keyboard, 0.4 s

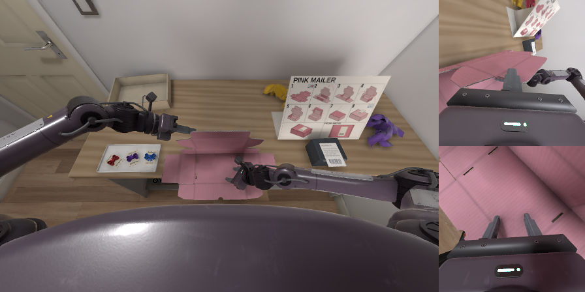R 60 690 242, -46 82 35, 59 -2 81, 52. L -97 444 315, 81 55 17, 58 -75 -32, 0. Base. Head 0 60. Camera 1552, 0 87 50, 100 0 0

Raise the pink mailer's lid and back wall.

L> a4 f5 w94 i3 l1
